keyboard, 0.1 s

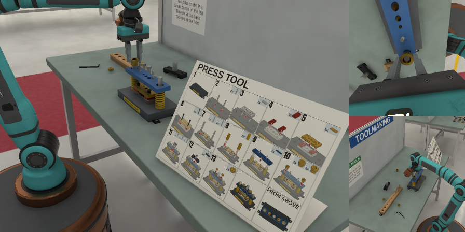R -143 390 1174, 0 100 0, -83 0 -56, 33. Base. Camera 1418, 1 48 88, 100 -3 0

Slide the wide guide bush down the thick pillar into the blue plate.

> f2 x10
